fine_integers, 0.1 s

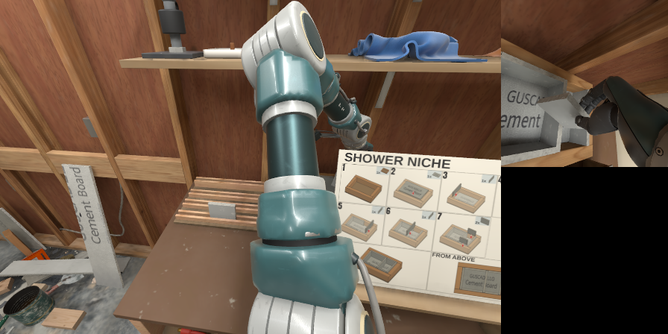R -18 -738 220, -30 4 -95, -14 -99 0, 9, tips 15 35 125, 21 58 126, 4 59 125, -13 53 122, -27 54 109. Base. Head -66 33. Camera 86 -89 597, 34 -76 -55, -91 -41 0
-1835,-73768,21970,-30750,2092,4714,913,1482,3452,12502,2087,5849,12611,358,5881,12532,-1268,5277,12208,-2713,5416,10937,0,0,0,-11524,5764

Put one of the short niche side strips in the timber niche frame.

-3551,-74576,21986,-30713,2215,4762,0,1590,4245,12259,2055,5340,12452,371,5777,12555,-1255,5197,12178,-2719,5410,10938,16,13,-2,-11507,5767
